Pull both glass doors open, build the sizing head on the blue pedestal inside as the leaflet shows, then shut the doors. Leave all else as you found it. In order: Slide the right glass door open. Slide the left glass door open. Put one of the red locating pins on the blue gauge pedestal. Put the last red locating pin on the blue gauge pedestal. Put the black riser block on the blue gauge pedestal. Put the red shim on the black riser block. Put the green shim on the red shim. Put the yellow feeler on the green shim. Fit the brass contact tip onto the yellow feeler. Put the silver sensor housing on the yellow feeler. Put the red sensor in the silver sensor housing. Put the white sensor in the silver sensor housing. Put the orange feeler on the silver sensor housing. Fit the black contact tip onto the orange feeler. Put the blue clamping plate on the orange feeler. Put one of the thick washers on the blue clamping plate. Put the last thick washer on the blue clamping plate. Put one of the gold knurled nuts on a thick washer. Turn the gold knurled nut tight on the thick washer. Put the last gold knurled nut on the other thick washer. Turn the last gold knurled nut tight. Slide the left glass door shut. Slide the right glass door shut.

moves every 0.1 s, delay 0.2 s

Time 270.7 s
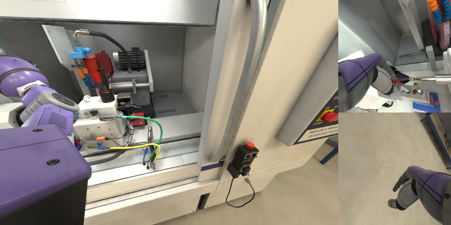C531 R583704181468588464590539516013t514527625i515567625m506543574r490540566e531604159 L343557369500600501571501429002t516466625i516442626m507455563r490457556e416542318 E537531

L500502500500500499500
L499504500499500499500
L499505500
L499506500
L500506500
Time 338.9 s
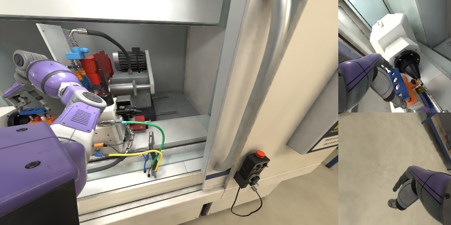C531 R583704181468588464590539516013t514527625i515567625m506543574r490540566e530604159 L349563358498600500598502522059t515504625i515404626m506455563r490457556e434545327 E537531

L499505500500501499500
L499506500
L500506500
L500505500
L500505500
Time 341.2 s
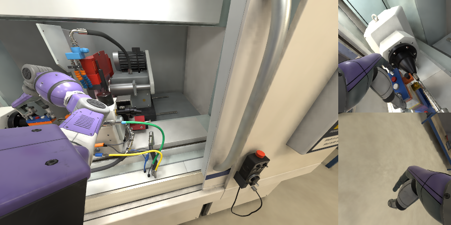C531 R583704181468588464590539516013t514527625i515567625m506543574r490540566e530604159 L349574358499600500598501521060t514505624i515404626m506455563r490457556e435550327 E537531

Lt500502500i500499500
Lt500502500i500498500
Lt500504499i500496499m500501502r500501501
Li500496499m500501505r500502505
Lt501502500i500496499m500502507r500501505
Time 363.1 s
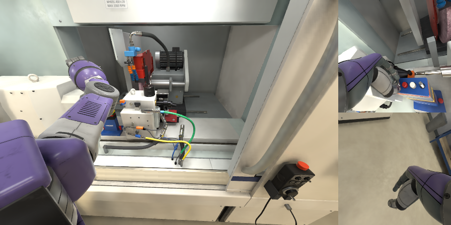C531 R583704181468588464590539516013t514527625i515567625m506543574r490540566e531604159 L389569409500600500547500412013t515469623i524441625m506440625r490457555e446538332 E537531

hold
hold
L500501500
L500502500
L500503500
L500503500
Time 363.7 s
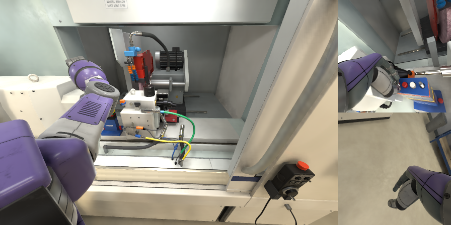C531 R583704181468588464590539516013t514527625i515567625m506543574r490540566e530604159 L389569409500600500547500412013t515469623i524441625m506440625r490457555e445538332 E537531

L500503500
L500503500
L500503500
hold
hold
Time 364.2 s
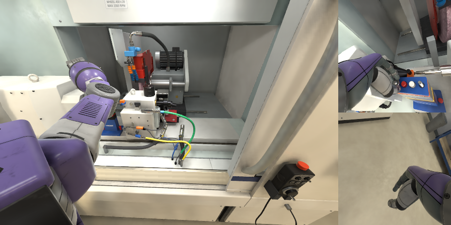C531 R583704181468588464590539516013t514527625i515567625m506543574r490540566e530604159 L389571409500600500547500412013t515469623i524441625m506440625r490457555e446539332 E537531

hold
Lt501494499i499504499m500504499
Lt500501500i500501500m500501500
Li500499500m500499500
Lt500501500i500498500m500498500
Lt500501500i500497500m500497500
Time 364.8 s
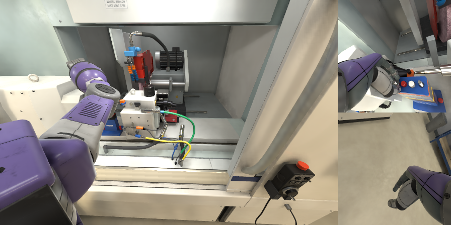C531 R583704181468588464590539516013t514527625i515567625m506543574r490540566e531604159 L389571409500600500547501412015t515471624i524441626m505440626r490457555e446539332 E537531

Lt500502500i500497500m500497500
Lt500506500i500492499m500493499r500502504
Lt500505500r500501505
Lt500502500i500495500m501496500r500501505
Lr500501506
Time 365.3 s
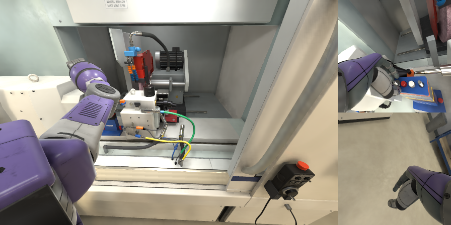C531 R583704181468588464590539516013t514527625i515567625m506543574r490540566e530604159 L389571409500600500547501412028t514475624i524433625m506432625r490458559e446539332 E537531

Lr500501505
Lr500501504
L500492498
L500479494r500500501
L500469485r500500501
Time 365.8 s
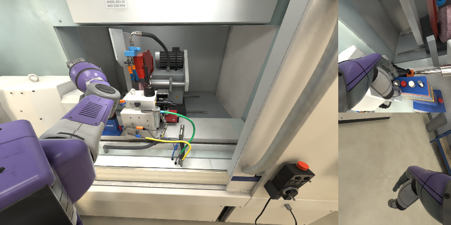C531 R583704181468588464590539516013t514527625i515567625m506543574r490540566e531604159 L389570409500600500547501412029t515475624i524431625m506431625r490460565e446539332 E537531

L499466474e516488503
L500470470e517490504
L500474473
L500484482
L499492492
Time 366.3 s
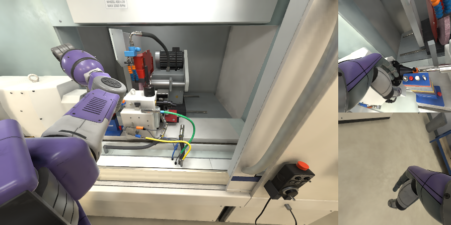C531 R583704181468588464590539516013t514527625i515567625m506543574r490540566e530604159 L389555397500600501547501412029t515475624i524431625m506431625r490460566e452534333 E537531

hold
hold
hold
L497501485499497500500t500502501i500499500m500498500
L493502468499493500500
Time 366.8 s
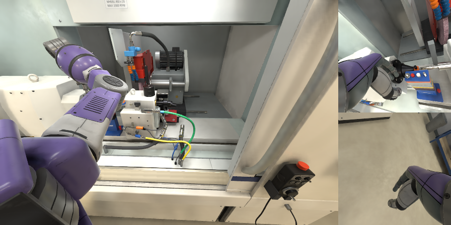C531 R583704181468588464590539516013t514527625i515567625m506543574r490540566e530604158 L389553395500600500547501412029t515475624i524431625m506431625r490460566e453533333 E537531

L490503454500489500500m500499500
L489503448500487500500i500499500
L487504443499486500500
L486505443499487500500e506508500
L485505443499487499500
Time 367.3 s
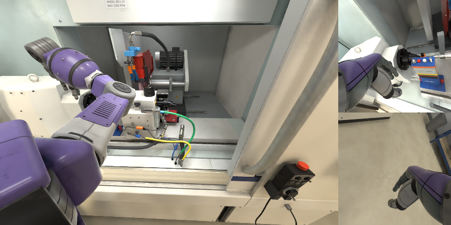C531 R583704181468588464590539516013t514527625i515567625m506543574r490540566e530604159 L384554373499600501563501422032t514477625i524430625m507430625r490460566e459540333 E537531

L485505443499486499500
L485506444499486500500
L484507444499486500500
L484507444499487500500
L483507444499487500500
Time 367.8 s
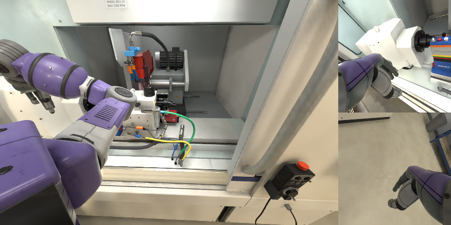C531 R583704181468588464590539516013t514527625i515567625m506543574r490540566e530604158 L376557344499600501579501439032t514477625i524430625m507430625r490460566e458543333 E537531

L482507446499488500500
L481508445499489499500
L480508445499489499500
L480509447499490500500
L480510447499489500500
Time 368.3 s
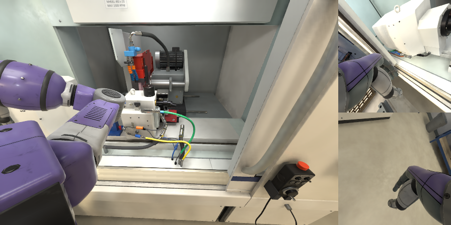C531 R583704181468588464590539516013t514527625i515567625m506543574r490540566e530604158 L367561316500600500590500457032t514477625i524430625m507430625r490460566e446544331 E537531

L480510448500489500500
L479510447500489500500
L479512447499489500500
L482513446499489500500
L486514447500490500500
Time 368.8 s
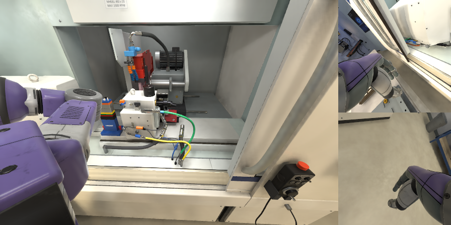C531 R583704181468588464590539516013t514527625i515567625m506543574r490540566e530604158 L356566288500600500597500475032t514477625i524430625m507430625r490460566e429541326 E537531

L489515445500489500500
L492516447499489500500
L495518446499488501500
L499520445500488501500
L503521446500489500500
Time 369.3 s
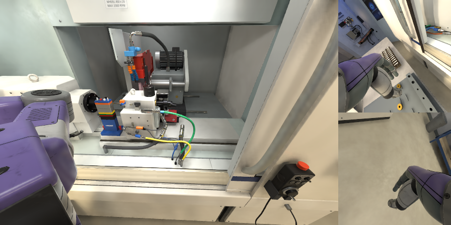C531 R583704181468588464590539516013t514527625i515567625m506543574r490540566e530604158 L351574260501600500600499494032t514477625i524430625m507430625r490460566e413538316 E537531

L505521446499489500500
L508522447499489500500
L512523448499489500500
L515523449500489500500
L517523450500489500500
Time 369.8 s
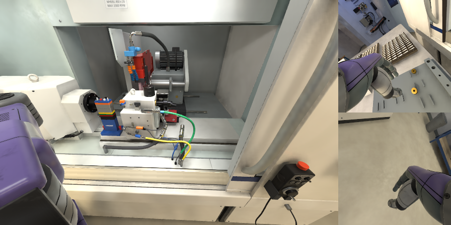C531 R583704181468588464590539516013t514527625i515567625m506543574r490540566e530604158 L354586233500600500599500514032t514477625i524430625m507430625r490460566e400536303 E537531

L519524451500489500500
L521525451499490500500
L522525452499490500500
L521524454499490500500
L521524456500489500500
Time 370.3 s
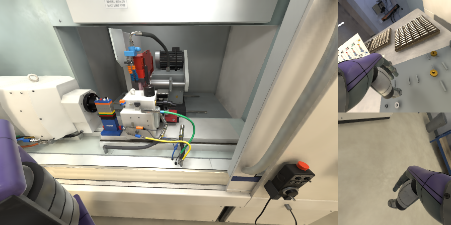C531 R583704181468588464590539516013t514527625i515567625m506543574r490540566e530604158 L364598208500600500595500532032t514477625i524430625m507430625r490460566e389538284 E537531

L519521460500491500500
L516517467500492500500
L512513474499494500500e496503475
L507507486
hold
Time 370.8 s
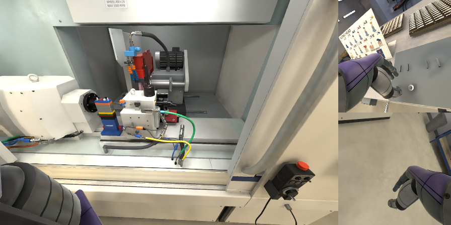C531 R583704181468588464590539516013t514527625i515567625m506543574r490540566e530604159 L373608189500600500589499546032t514477625i524430625m507430625r490460566e385541267 E537531

hold
hold
hold
L496512506
L492524513500499500500
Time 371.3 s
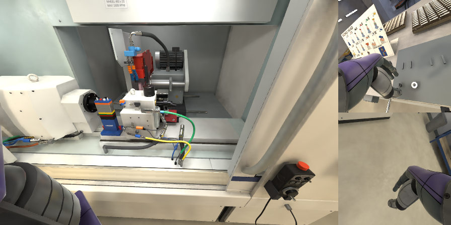C531 R583704181468588464590539516013t514527625i515567625m506543574r490540566e530604158 L374608188500600500589500546032t514477625i524430625m507430625r490460566e385541265 E537531

L491530517
L493528515
L495524509
L497520505
L499517502
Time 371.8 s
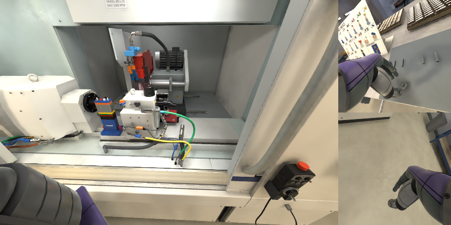C531 R583704181468588464590539516013t514527625i515567625m506543574r490540566e530604158 L370621194501600500588500547032t514477625i524430625m507430625r490460566e386545269 E537531

L499515502
L500509500
hold
hold
hold
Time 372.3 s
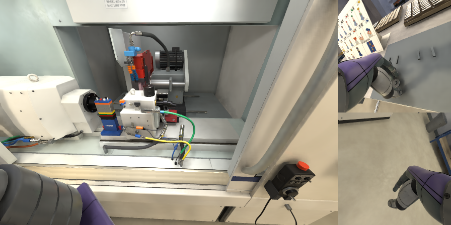C531 R583704181468588464590539516013t514527625i515567625m506543574r490540566e530604158 L370627194500600500588500547032t514477625i524430625m507430625r490460566e386547268 E537531

Lt501493500i500505500m500505500
hold
Lt500493500i500505500m500506500
Lt500494500i500506500m500506500
Lt500494500i500505500m500506500
Lt500499500i500506500m500506500
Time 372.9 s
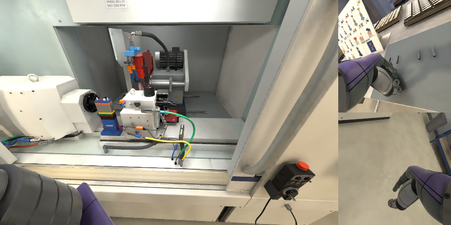C531 R583704181468588464590539516013t514527625i515567625m506543574r490540566e530604158 L370627194500600500588500547018t515469625i524436626m506437626r490460566e386547268 E537531

Lt500496499i500502500m500502499
Lt501491497i499503499m500503498r500500499
Lt501484495i499505498m499505497r500500497
Lt501483494i499507497m499507497
Lt501484495r500500497
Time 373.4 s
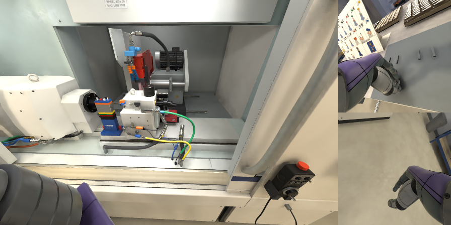C531 R583704181468588464590539516013t514527625i515567625m506543574r490540566e530604158 L370627194500600500588500547014t515468625i524439626m506439625r490460565e386547268 E537531

Lm500508497r500500497
hold
Lr500500497
hold
L499493500r500499497
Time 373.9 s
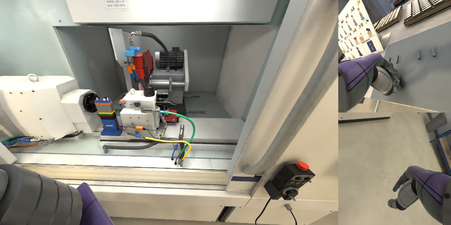C531 R583704181468588464590539516013t514527625i515567625m506543574r490540566e530604158 L370627195500600500588500547012t515467624i524440625m506439625r490460561e386547268 E537531

L499481500
L499467502
L498455506501501500500r500499498
L494454518501504500500
L488461533500509500500
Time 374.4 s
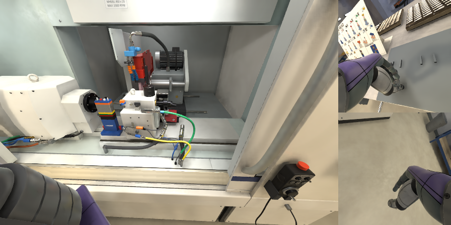C531 R583704181468588464590539516013t514527625i515567625m506543574r490540566e530604158 L370615196500600500588500547012t515467624i524439625m506439625r490458557e386543272 E537531

L483472546500512500500
L481477551501513500500
L481478551501513500500
L481479549500513500500
L481479550500514500500
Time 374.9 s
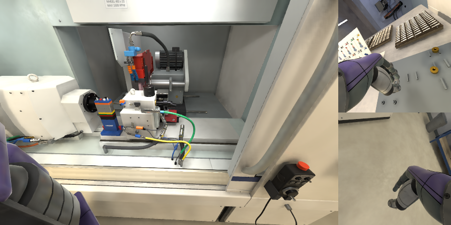C531 R583704181468588464590539516013t514527625i515567625m506543574r490540566e530604158 L361600217500600500596500529012t515467624i524439625m506439625r490458556e393538292 E537531

L482479551501514500500
L484479551501513500500
L486479553501514500500
L490480553500514500500
L493481555500515500500
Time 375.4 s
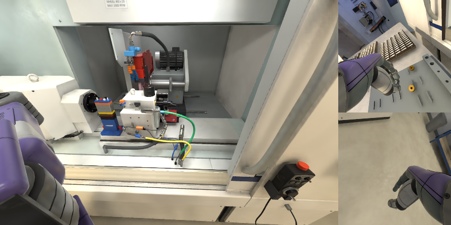C531 R583704181468588464590539516013t514527625i515567625m506543574r490540566e530604158 L353589243500600500600500505012t515467624i524439625m506439625r490458556e405537309 E537531

L497481556500515500500e527506523
L501482555501514500500
L505484554501513500500
L509484555501514500500
L513485554500513500500
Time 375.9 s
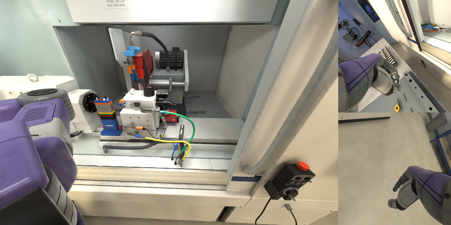C531 R583704181468588464590539516013t514527625i515567625m506543574r490540566e530603158 L352579272500600500598500480012t515467624i524439625m506439625r490458556e420538321 E537531

L516487553500513500500
L519488554501513500500
L521489552501512500500
L524489552500512499500
L526490550500512500500
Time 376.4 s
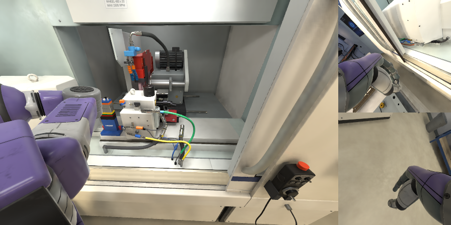C531 R583704181468588464590539516013t514527625i515567625m506543574r490540566e530603158 L360572300500600500591500458012t515467624i524439625m506439625r490458556e438540329 E537531

L527491552501513500500t500485495i498507498r499499500
L526492551501512500500
L525492551500512499500
L525493552500513500500
L524493552501513500500
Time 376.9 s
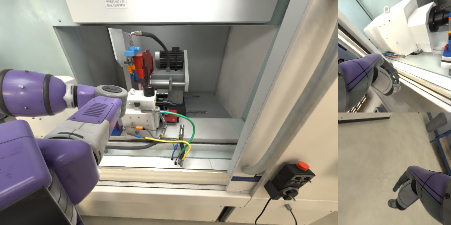C531 R583704181468588464590539516013t514527625i515567625m506543574r490540566e530603158 L374568326500600500580500439012t515467624i524439625m506439626r489457556e456541333 E537531

L524493552501513500500
L523493553500513500500
L523494554500515500500
L521495553501516500500
L521495554501517499500
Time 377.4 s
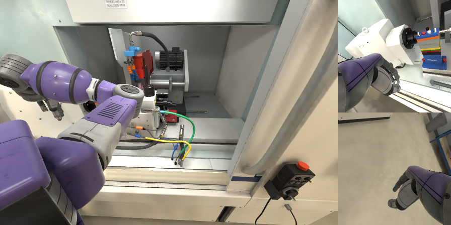C531 R583704181468588464590539516013t514527625i515567625m506543574r490540566e530603158 L386564353500600499563500422012t515467624i524439625m506439626r489457556e467540333 E537531

L520496554501517500500
L520496554501517500500
L519496554501516500500
L518496554501516500500
L517497552501515500500
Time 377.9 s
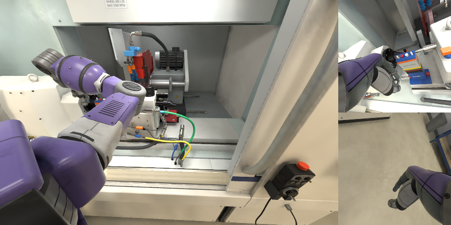C531 R583704181468588464590539516013t514527625i515567625m506543574r490540566e530603158 L397562381500600500537499407012t515467624i524439625m506439626r489457556e467537333 E537531

L515497549501514500500
L513498543501513500500
L510498535501511500500
L506499524501507500500
L502499511
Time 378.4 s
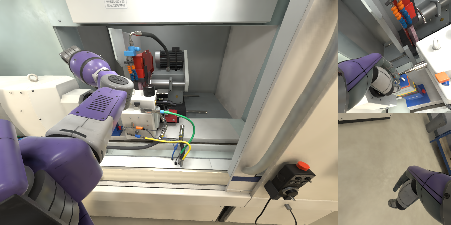C531 R583704181468588464590539516013t514527625i515567625m506543574r490540566e530603158 L405561405500600499513499401012t515467624i524439625m506439626r489457556e456532333 E537531

hold
L499500500501500500500
hold
hold
hold
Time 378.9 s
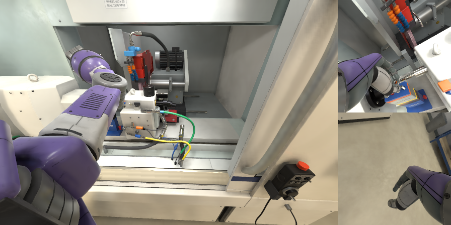C531 R583704181468588464590539516013t514527625i515567625m506543574r490540566e530603158 L405560408500600500511500401012t515467624i524439625m506439626r489457556e454531333 E537531

L500507499e504501500
L501514498
L502516498
L501513499
L500507499m500509496
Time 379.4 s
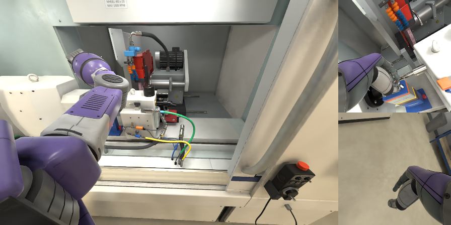C531 R583704181468588464590539516013t514527625i515567625m506543574r490540566e530604158 L405565407500600500511500401012t515467624i524439625m506439626r489457556e456533333 E537531

hold
hold
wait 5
L500501500
hold
L500502500
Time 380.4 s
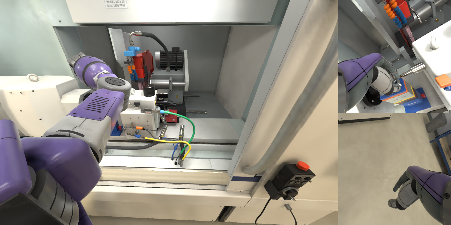C531 R583704181468588464590539516013t514527625i515567625m506543574r490540566e530604158 L405567407500600500511500401012t515467624i524439625m506439625r489457556e456535333 E537531

hold
L500501500
L500501500
L500502500
L500502500
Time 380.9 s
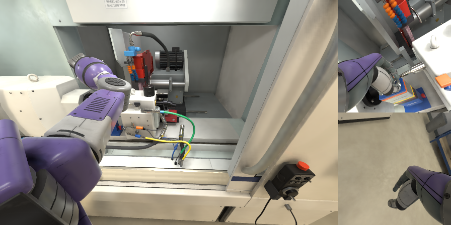C531 R583704181468588464590539516013t514527625i515567625m506543574r490540566e530603158 L405567407500600500511500401012t515467624i524439625m506439625r489457556e456535333 E537531

hold
hold
hold
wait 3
L500501500
hold
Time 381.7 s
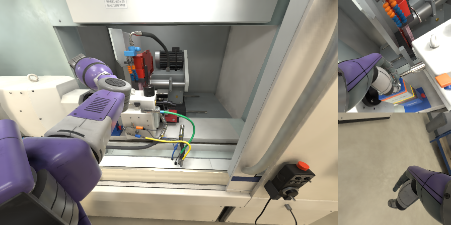C531 R583704181468588464590539516013t514527625i515567625m506543574r490540566e530603158 L405568407500600500511500401012t515467624i524439625m506439625r489457556e456535333 E537531

L500502500
L501502500
L501503500
L500500500
hold
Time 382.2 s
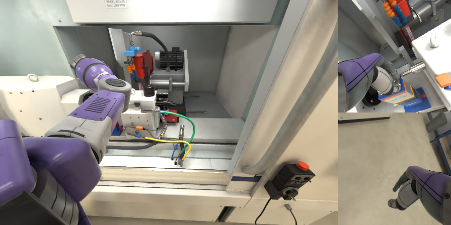C531 R583704181468588464590539516013t514527625i515567625m506543574r490540566e530604158 L406568407500600500511500401012t515467624i524439625m506439625r489457556e457536333 E537531

hold
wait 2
Lt500486496
hold
hold
L501500501
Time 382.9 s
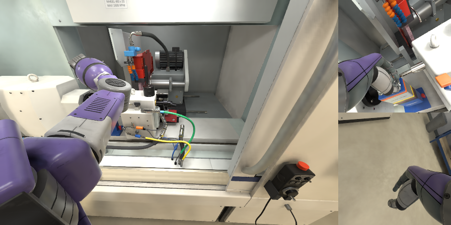C531 R583704181468588464590539516013t514527625i515567625m506543574r490540566e530603158 L405568407500600500511500401012t515467624i524439625m506439625r489457556e456535333 E537531

L501501501
hold
L500501500
L500502500
hold
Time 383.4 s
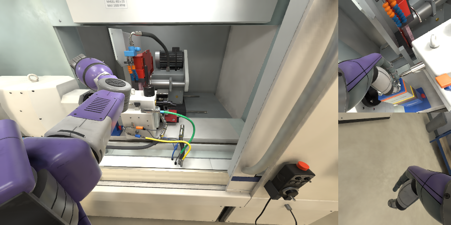C531 R583704181468588464590539516013t514527625i515567625m506543574r490540566e530603158 L406568407500600500511500401012t514467625i524440625m506439625r489457556e456535333 E537531

hold
hold
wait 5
L499501500
hold
hold
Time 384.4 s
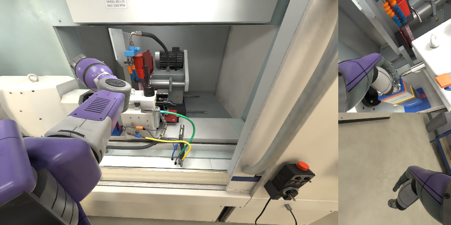C531 R583704181468588464590539516013t514527625i515567625m506543574r490540566e530603158 L405568407500600500511500401012t514467625i524440625m506440625r489457556e456536333 E537531

hold
L500500500t501485495i498507498m500508497
hold
hold
L500501500
